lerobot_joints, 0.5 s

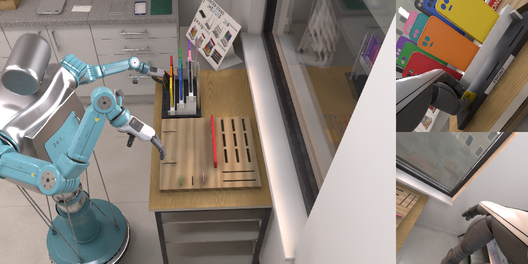R joints 100 9 -46 80 48 -115 49, 538 -73 526, 0 0 -100, 100 0 0, 96, tips 15 -12 123, 21 106 124, 4 106 125. L joints -28 34 54 70 86 -33 -67, 200 744 43, 18 34 -92, -92 -28 -28, 0, tips 17 -42 122, 21 -56 123, 4 -55 123. Torso joints 378. Base. Camera 967 -732 1466, -24 62 -75, 94 35 0
{"right_j1.pos": 99.8, "right_j2.pos": 9.3, "right_j3.pos": -46.5, "right_j4.pos": 80.1, "right_j5.pos": 48.5, "right_j6.pos": -115.3, "right_j7.pos": 48.6, "right_grip.pos": 100, "right_thumb_x.pos": 15.0, "right_thumb_y.pos": -12.0, "right_thumb_z.pos": 123.1, "right_index_x.pos": 21.2, "right_index_y.pos": 105.6, "right_index_z.pos": 124.3, "right_middle_x.pos": 4.0, "right_middle_y.pos": 106.3, "right_middle_z.pos": 125.3, "left_j1.pos": -28.4, "left_j2.pos": 33.6, "left_j3.pos": 54.1, "left_j4.pos": 70.1, "left_j5.pos": 85.6, "left_j6.pos": -33.1, "left_j7.pos": -67.5, "left_grip.pos": 0, "left_thumb_x.pos": 16.6, "left_thumb_y.pos": -41.6, "left_thumb_z.pos": 122.1, "left_index_x.pos": 21.3, "left_index_y.pos": -55.9, "left_index_z.pos": 122.6, "left_middle_x.pos": 3.7, "left_middle_y.pos": -54.7, "left_middle_z.pos": 123.1, "t1.pos": 378.3, "forward.pos": 0.0, "left.pos": 0.0, "turn_left.pos": 0.0}

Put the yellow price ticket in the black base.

{"right_j1.pos": 99.8, "right_j2.pos": 9.3, "right_j3.pos": -46.5, "right_j4.pos": 80.1, "right_j5.pos": 48.4, "right_j6.pos": -115.3, "right_j7.pos": 48.6, "right_grip.pos": 100, "right_thumb_x.pos": 15.0, "right_thumb_y.pos": -12.0, "right_thumb_z.pos": 123.1, "right_index_x.pos": 21.2, "right_index_y.pos": 105.6, "right_index_z.pos": 124.3, "right_middle_x.pos": 4.0, "right_middle_y.pos": 106.3, "right_middle_z.pos": 125.3, "left_j1.pos": -26.9, "left_j2.pos": 33.7, "left_j3.pos": 53.7, "left_j4.pos": 68.4, "left_j5.pos": 86.6, "left_j6.pos": -33.3, "left_j7.pos": -69.5, "left_grip.pos": 0, "left_thumb_x.pos": 17.2, "left_thumb_y.pos": -46.4, "left_thumb_z.pos": 120.3, "left_index_x.pos": 21.0, "left_index_y.pos": -51.9, "left_index_z.pos": 121.0, "left_middle_x.pos": 4.1, "left_middle_y.pos": -51.7, "left_middle_z.pos": 121.8, "t1.pos": 378.3, "forward.pos": 0.0, "left.pos": 0.0, "turn_left.pos": 0.0}
